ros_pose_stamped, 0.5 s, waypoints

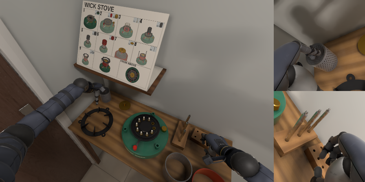R 425 -263 125, 10 2 -100, 98 18 10, 9, tips 18 30 106, 18 64 108, 7 44 74, -10 40 66, -21 39 59. L 644 347 132, 0 0 -100, -100 4 0, 94, tips 15 8 124, 24 -102 126, 6 -102 126, -10 -40 66, -22 -39 60. Base. Camera 129 14 770, 68 12 -72, 18 -98 0
right_pose: {position: {x: 0.4250, y: -0.2630, z: 0.1247}, orientation: {x: 0.639, y: 0.767, z: 0.039, w: 0.030}}
right_gripper: {position: 0.0085}
right_thumb: {thumb_x: 0.0176, thumb_y: 0.0302, thumb_z: 0.1061}
right_index: {index_x: 0.0176, index_y: 0.0637, index_z: 0.1077}
right_middle: {middle_x: 0.0067, middle_y: 0.0437, middle_z: 0.0738}
right_ring: {ring_x: -0.0098, ring_y: 0.0401, ring_z: 0.0657}
right_little: {little_x: -0.0213, little_y: 0.0393, little_z: 0.0591}
left_pose: {position: {x: 0.6436, y: 0.3468, z: 0.1323}, orientation: {x: 0.693, y: -0.721, z: 0.001, w: 0.000}}
left_gripper: {position: 0.0944}
left_thumb: {thumb_x: 0.0152, thumb_y: 0.0078, thumb_z: 0.1243}
left_index: {index_x: 0.0241, index_y: -0.1015, index_z: 0.1257}
left_middle: {middle_x: 0.0059, middle_y: -0.1015, middle_z: 0.1255}
left_ring: {ring_x: -0.0099, ring_y: -0.0400, ring_z: 0.0661}
left_little: {little_x: -0.0215, little_y: -0.0390, little_z: 0.0597}
base: {forward: 0.0000, left: 0.0000, turn_left: 0.000}

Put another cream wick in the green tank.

right_pose: {position: {x: 0.4671, y: -0.3805, z: 0.0776}, orientation: {x: 0.689, y: 0.723, z: 0.036, w: 0.032}}
right_gripper: {position: 0.0089}
right_thumb: {thumb_x: 0.0176, thumb_y: 0.0301, thumb_z: 0.1061}
right_index: {index_x: 0.0178, index_y: 0.0633, index_z: 0.1078}
right_middle: {middle_x: 0.0066, middle_y: 0.0438, middle_z: 0.0732}
right_ring: {ring_x: -0.0099, ring_y: 0.0402, ring_z: 0.0657}
right_little: {little_x: -0.0211, little_y: 0.0392, little_z: 0.0591}
left_pose: {position: {x: 0.6438, y: 0.3471, z: 0.1320}, orientation: {x: 0.693, y: -0.721, z: 0.001, w: 0.000}}
left_gripper: {position: 0.0940}
left_thumb: {thumb_x: 0.0153, thumb_y: 0.0079, thumb_z: 0.1248}
left_index: {index_x: 0.0237, index_y: -0.1010, index_z: 0.1255}
left_middle: {middle_x: 0.0059, middle_y: -0.1022, middle_z: 0.1254}
left_ring: {ring_x: -0.0107, ring_y: -0.0401, ring_z: 0.0662}
left_little: {little_x: -0.0213, little_y: -0.0391, little_z: 0.0597}
base: {forward: -0.0001, left: 0.0000, turn_left: 0.000}
